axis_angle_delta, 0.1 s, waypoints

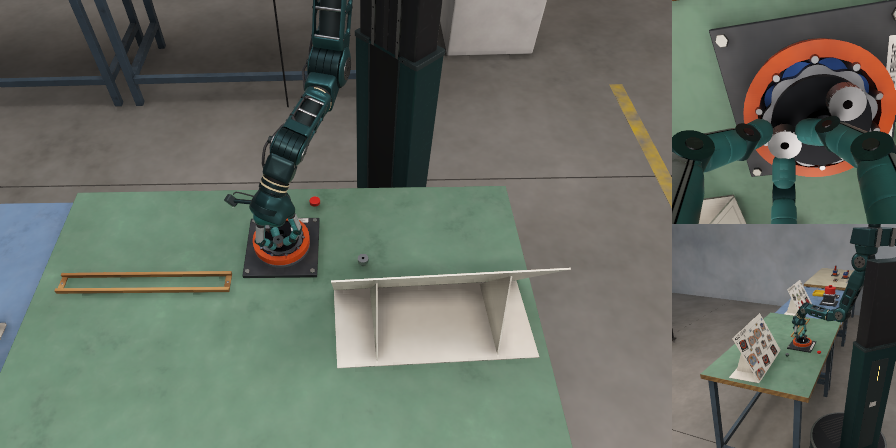R 458 195 878, 1 0 -100, -98 -17 -1, 21, tips 0 -19 153, 17 10 153, -17 10 153. Base. Camera 833 886 1859, -40 -50 -77, -75 66 -4

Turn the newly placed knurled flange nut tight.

position: -0.1 0.0 0.0; rotation: 0.01 0.01 -1.00 28.5; gripper: 0.4; thumb: 0.0 1.3 -0.7; index: -1.6 -0.9 -0.9; middle: 1.4 -0.8 -0.8
base: 0.1 0.0 0.0
